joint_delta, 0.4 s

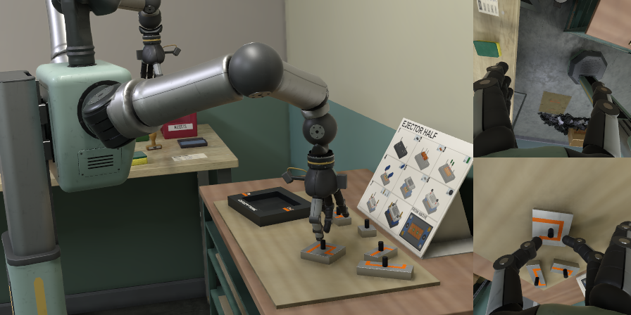R joints 121 53 -130 109 -71 12 100, 497 -336 75, 0 -1 -100, 75 67 0, 32, tips 0 -25 145, 23 99 133, 0 24 147, -23 99 133. L joints 4 143 -15 102 -67 49 -166, 375 551 310, 0 0 -100, 0 -100 0, 126, tips 0 76 145, 23 -74 147, 0 -74 147, -23 -74 147. Torso joints 737. Base. Camera -217 -1640 616, 36 90 -24, 92 -38 -6

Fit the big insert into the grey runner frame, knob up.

R489502499501508490500489t500506500i500505495m500495500r500505495 B500500500
